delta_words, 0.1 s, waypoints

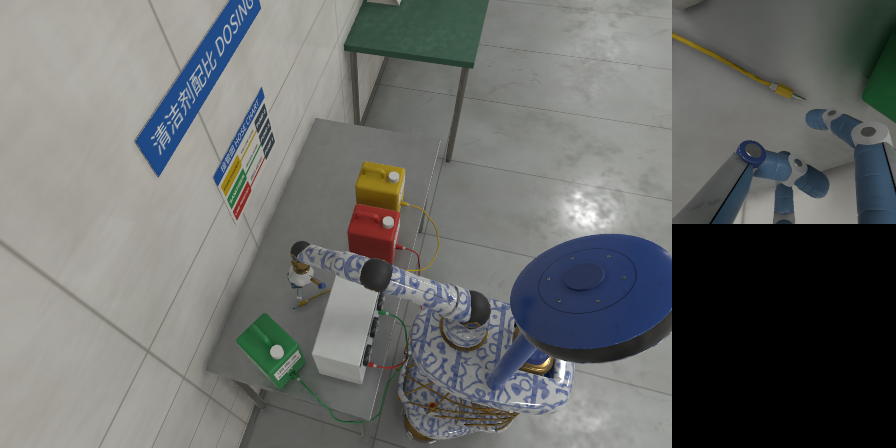R -255 1637 740, -14 99 -7, -89 -16 -44, 46, tips 0 28 102, 28 16 146, -28 16 146. Base. Camera 2559, -6 85 53, 100 8 0

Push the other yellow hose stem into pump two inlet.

R right 4 down 52 near 5 tipnear 1 ccw 1 tipleft 2 open 1t500500500i500500499m500500500 B500500500
